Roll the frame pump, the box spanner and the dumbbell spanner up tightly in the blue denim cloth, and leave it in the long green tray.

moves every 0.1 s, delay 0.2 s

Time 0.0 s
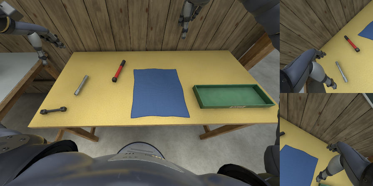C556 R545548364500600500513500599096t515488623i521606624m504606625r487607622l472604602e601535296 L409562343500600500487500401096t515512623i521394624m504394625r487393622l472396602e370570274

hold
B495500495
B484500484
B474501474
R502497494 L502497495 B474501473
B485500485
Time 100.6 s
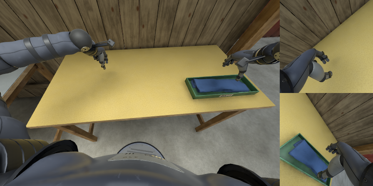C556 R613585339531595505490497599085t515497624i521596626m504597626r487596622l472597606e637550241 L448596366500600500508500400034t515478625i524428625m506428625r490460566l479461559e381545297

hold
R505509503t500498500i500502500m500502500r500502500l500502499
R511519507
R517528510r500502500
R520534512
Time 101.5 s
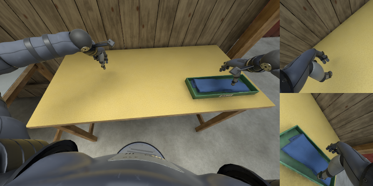C556 R624603345530595505490498599089t515495624i521599626m504598626r487599622l472598605e637555243 L448596366500600500508500400034t515478625i524428625m506428625r490460566l479461559e381545297

R505531502
R502526500
R500521500e499503504
R499517500e499502505
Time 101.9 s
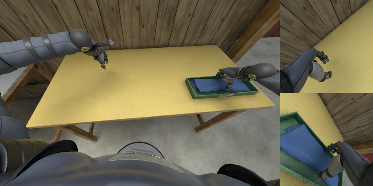C556 R628618347530595505490498599089t515495624i521599626m504598626r487599622l472598605e636558245 L448596366500600500508500400034t515478625i524428625m506428625r490460566l479461559e381545297

R499509500e500500501
hold
hold
hold
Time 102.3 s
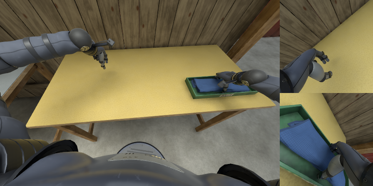C556 R628623347531595505490498599089t515495624i521599626m504598626r487599622l472598605e636558246 L447596366500600500508500400034t515478625i524428625m506428625r490460566l479461559e381545297

R500500500t500505500i500497500m500496500r500496500l500496502
Rt500513500i500489500m500489500r500488500l500489504
Rt500513500i500489500m500489500r500488500l500489503
Rt500512500i500490500m500488500r500488500l500490501
Rt500512500i500489500m500488500r500488500l500488500
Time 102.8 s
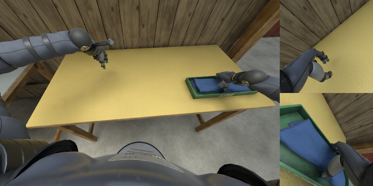C556 R628623347531595505490497599072t515504624i521591626m504591626r487591622l472591609e636558246 L448596366500600500508500400034t515478625i524428625m506428625r490460566l479461559e381545297

Rt500501500i500489500m500488500r500488500l500488500
Ri500501500m500500499r501500500l500502500
Rt499514500i500498500m501499499r501498499l500506500
Rt500525499i500494500m501497499r500498499
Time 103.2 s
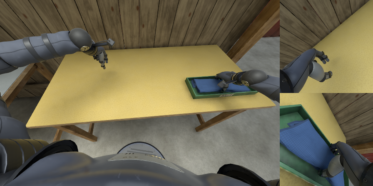C556 R628623347531595505490497599067t516501624i521584626m503582626r487581622l472576609e636558246 L448596366500600500508500400034t515478625i524428625m506428625r490460566l479461559e381545297

Rt501529497i500489499m500493498r500497499
Rm500493499
hold
Ri500488499r500497500
Rm500492499l500499500
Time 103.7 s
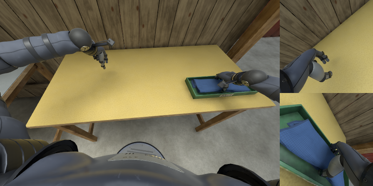C556 R628623347531595505490498599066t516505624i521587625m504586625r487584621l472582609e636558246 L448596366500600500508500400034t515478625i524428625m506428625r490460566l479461559e381545297

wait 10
R500498500
R500492500
R500485500
R500479500i500487500
R499476500t500527497
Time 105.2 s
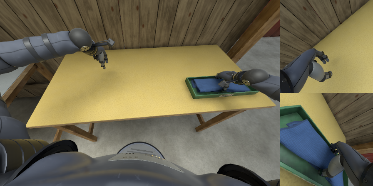C556 R628621347530595505490498599066t517506624i521587625m504586625r487584621l472582609e636557245 L447596366500600500508500400034t515478625i524428625m506428625r490460566l479461559e381545296

R499472500
R500470499
R500471500
R499476500
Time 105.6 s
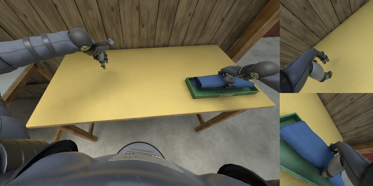C556 R628609347530595505490497599066t517506624i521587625m504586625r487584622l472582609e637555244 L447596366500600500508500400034t515478625i524428625m506428625r490460566l479461559e381545296

R499485500
hold
hold
hold
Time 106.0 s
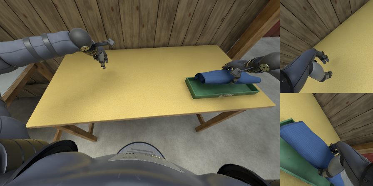C556 R628603347530595505490498599066t517506624i521587625m504586625r487584622l472582609e637554243 L448596366500600500508500400034t515478625i524428625m506428625r490460566l479461559e381545297

hold
hold
hold
hold
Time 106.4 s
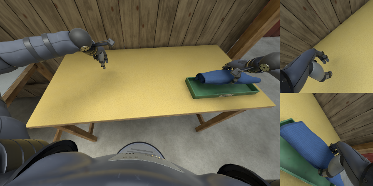C556 R628603347530595505490498599066t517506624i521587625m504586625r487584622l472582609e637554244 L447596366500600500508500400034t515478625i524428625m506428625r490460566l479461559e381545297

hold
R499496499
R496487501
R489478503
R474482507
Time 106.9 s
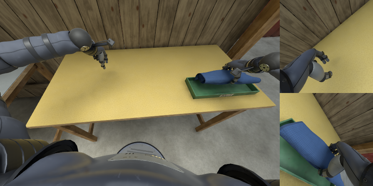C556 R627603347530595505490498599066t517506624i521587626m504586625r487584622l472582609e637553244 L447596366500600500508500400034t515478625i524428625m506428625r490460566l479461559e381545296

R460492512
R454498514
R453500514500501500500
R454500514e487500534
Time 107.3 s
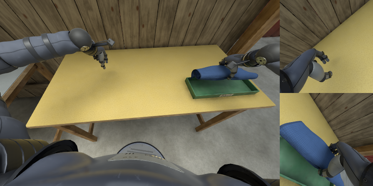C556 R614597352530595505490498599066t517506624i521587626m504586625r487584622l472582609e634553253 L447596366500600500508500400034t515478625i524428625m506428625r490460566l479461559e381545297

R454500514e486499533
R454500514e484500533
R453500514
R454499514
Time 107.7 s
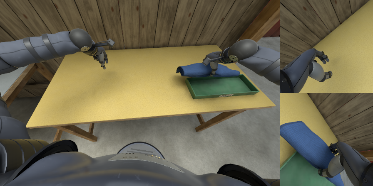C556 R594598358530595505491498600066t517506624i521587626m504586625r487584622l472582609e628554268 L447596366500600500508500400034t515478625i524428625m506428625r490460566l479461559e381545297

R454500513
R454500513
R454500514
R454499514501501500500
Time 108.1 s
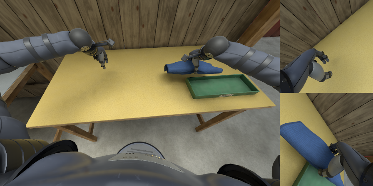C556 R574599364530595505491498600066t517506624i521587626m504586625r487584622l472582609e618555283 L448596366500600500508500400034t515478625i524428625m506428625r490460566l479461559e381545297

R454499514
R454499514
R454500513
R454500513500500500500
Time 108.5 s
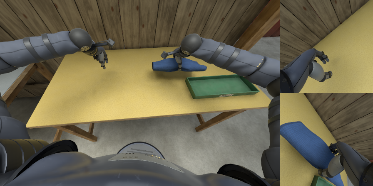C556 R553599371531595505492497600066t517506624i521587626m504586625r487584622l472582609e603555296 L448596366500600500508500400034t515478625i524428625m506428625r490460566l479461559e381545296

R454500514
R454500514
R456502512
R463510508
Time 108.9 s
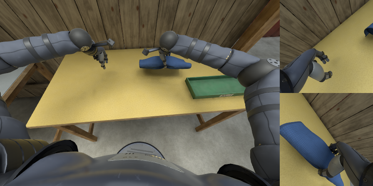C556 R533600377531595504492498600066t517506624i521587626m504586625r487584622l472582609e585555306 L448596366500600500508500400034t515478625i524428625m506428625r490460566l479461559e381545296

R472519503
R486525496
R497527490
R502525484
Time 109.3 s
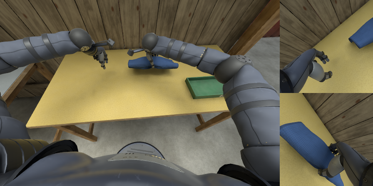C556 R518607380531595504492498600066t517506624i521587626m504586625r487584622l472582609e573558309 L448596366500600500508500400034t515478625i524428625m506428625r490460566l479461559e381545296

R502521481
R501519480
R501519481500501500500e508515495
R501517483
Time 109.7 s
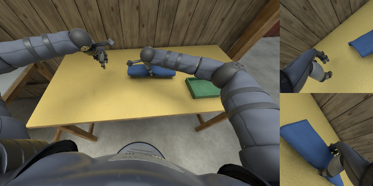C556 R518618374531595505492497600066t517506624i521587626m504586625r487584622l472582609e577564307 L448596366500600500507500400034t515478625i524428625m506428625r490460566l479461559e381545297

R501513486
R501507492
hold
Rt500526497
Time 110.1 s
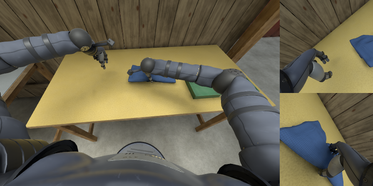C556 R519625367530595505493497600066t517506624i521587626m504586625r487584622l472582609e579568306 L448596366500600500508500400034t515478625i524428625m506428625r490460566l479461559e381545296

Rm501491499
R500500500
Rt499520499i500491500m500494499r500499500l500502500
Rt499506501i500500501m500502500r500506500l500508499
Rt498493501i500508500m500509500r500511500l500514497
Rt498490500i500509500m500510500r500511500l501510498
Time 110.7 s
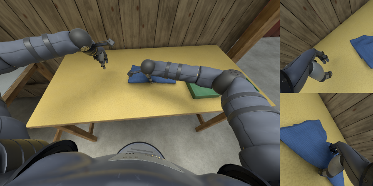C556 R519625367531595505493497600065t517507624i521587626m504586625r487585622l472583609e579568306 L448596366500600500508500400034t515478625i524428625m506428625r490460566l479461559e381545297

Rt499489499i500508499
Rt500495499i500503499l500502499
Rt500499500
Ri500499500
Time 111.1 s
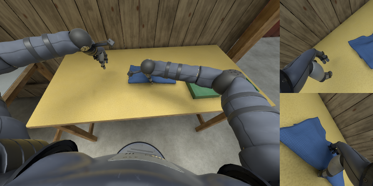C556 R519625367531595505493497600085t515497625i521597625m504596626r487597622l473596607e579568306 L448596366500600500508500400034t515478625i524428625m506428625r490460566l479461559e381545297

R500499499
hold
R500498500
R501497500
R500495500
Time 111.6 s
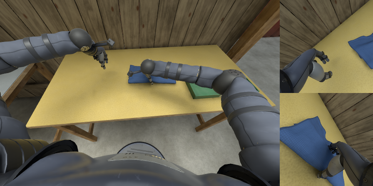C556 R519625367531595505493497600085t515497625i521596625m504597625r487597622l473594607e579568306 L448596366500600500508500400034t515478625i524428625m506428625r490460566l479461559e381545297

R500494500
R500486500
R500477500
R500473500
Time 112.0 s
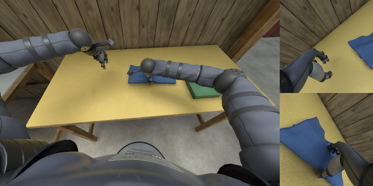C556 R519623367531595504493498600084t515497625i521596625m504597625r487597622l473594607e580566306 L448596366500600500508500400034t515478625i524428625m506428625r490460566l479461559e381545297

R500474499
R500482500
hold
hold
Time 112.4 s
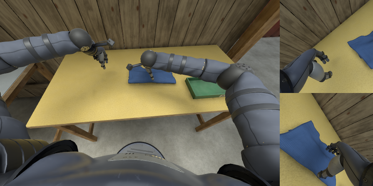C556 R519611367530595505493497600084t515497625i521596625m504597625r487597622l473594607e580561307 L448596366500600500508500400034t515478625i524428625m506428625r490460566l479461559e381545297

hold
hold
R507500504500500502500t500501500i500497500m500498500r500498500l500496501 L507503504
R514500510499500503500t500509500i500489500m500489500r500489500l500488502 L515507508
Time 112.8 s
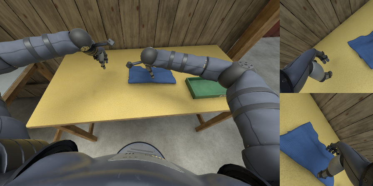C556 R519611367531595505493497600084t515497625i521596625m504597625r487597622l473594607e580561307 L448596366500600500508500400034t515478625i524428625m506428625r490460566l479461559e381545297

R519501513499500505500t500510500i500487500m500488500r500488500l499487501 L521509511
R520501514499500506500t500510500i500488500m500488500r500488500 L523509512
R521501515499500505500t500509500i500488500m500488500r500488500l500492499 L523510511
R521501514500500505500t500509500i500489500m500488500r500488500l500496500 L522510511
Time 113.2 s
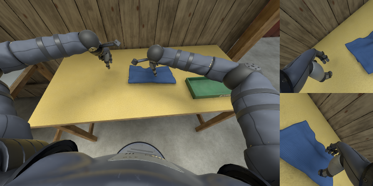C556 R526611372524597503493498600062t515507625i521583625m504584626r487584622l472579609e586561305 L456599370500600500507500400034t515478625i524428625m506428625r490460566l479461559e388546304

R521501514500500506500t500509500i500495500m500494500r500495500l500497500 L522510512
R521500515499500506500t500510500i500496500m500495500r500496500l500499500 L523510512
R521500515499500505500t500507499i500494499m500496499 L523510512e521502515
R520501514499500505500t500502500i500498500m500498500e509506494 L522510511e522501513
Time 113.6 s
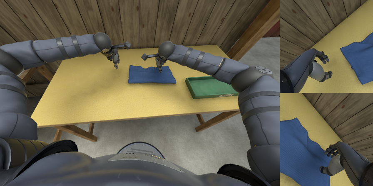C556 R535612378516599502493499600040t515518625i521573625m504573626r487574622l472575609e592562302 L466604376500600500507500400034t515478625i524428625m506428625r490460566l479461559e397549311

R520501514500500506500t501507498i500497499m500498499e509506495 L522510511
R520502514500500506500t500501500i500502500m500501500e508503496 L523510512
R521500515500500505500e506500497 L523509512
R520501514499500505500i500502501e504503497 L522509511
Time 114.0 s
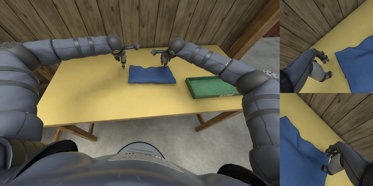C556 R544612385507600501493499600030t515525624i521569625m504571625r487572622l472574609e596563300 L476608381500600500507500400034t515478625i524428625m506428625r490460566l479461559e407550317

R518501513499500505500t500499500 L519509510
R515501510500500504500 L516508508
R508500505 L509504505
hold
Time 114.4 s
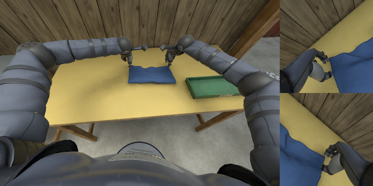C556 R551613390500600500493500600034t515523624i521571626m504572625r487572622l472574609e598564298 L484613385500600500508500400034t515478625i524428625m506428625r490460566l479461559e416552321

R499499500
hold
R499501500 L500501501
R496507502499500500500 L503507508
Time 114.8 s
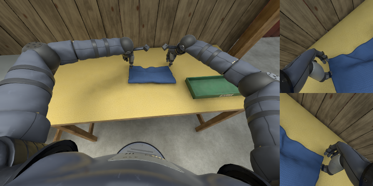C556 R552613391500600500493500600034t515523624i521571626m504572625r487572622l472574609e598564299 L485613386500600500508500400034t515478625i524428625m506428625r490460566l479461559e417552321

R493514504 L506514514
R492521504 L506521515499500500500
R493524503 L505524512
R497523501 L502522506
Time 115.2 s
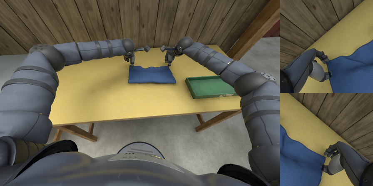C556 R549618392500600499493501600034t515523624i521571626m504572625r487572622l472574609e594567300 L487618391500600499507499400034t515478625i524428625m506428625r490460566l479461559e422556323

R500518500 L500517501
R500510499 L500510499e501501500
Le500497500
R500503500
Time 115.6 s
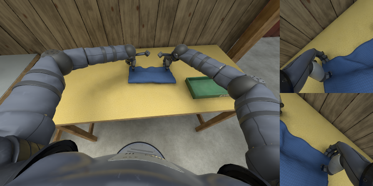C556 R549625393500600500493500600034t515523624i521571626m504572625r487572622l472574609e593570300 L488625393500600500507500400034t515478625i524428625m506429625r490460566l479461559e424559323

Rm500500501
Rt500503501i500496500m500497501r500496500l500496500 Lt501495500i500503500m500503501
R500504499t500504500i500495500m500496500r500495500l500495500 L500504498t500494500i500504500m500504501
R500505498t500505500i500494500m500495500r500495500l500495500 L500505497i500504500m500504500
R501506497t500506500i500494500m500495500r500495500l500495500 L500505497t500495500i500504500m500505500
